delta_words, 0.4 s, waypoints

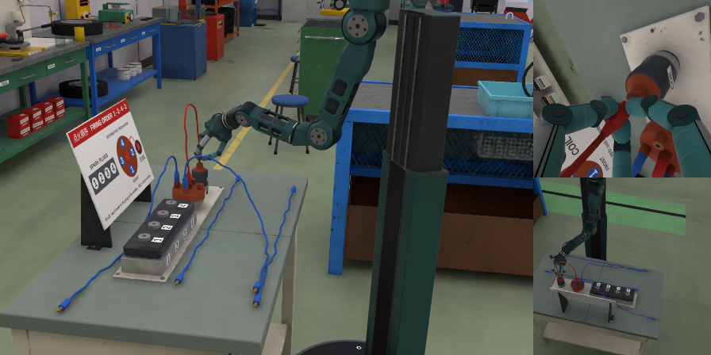R -206 664 2052, -55 83 10, 42 38 -82, 12, tips 0 -14 151, 12 7 151, -14 8 152. Base. Camera 1659, 1 34 94, 100 -3 0

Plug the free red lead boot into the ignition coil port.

R down 4 close 12t499513493i483492490m520486486 B500500500
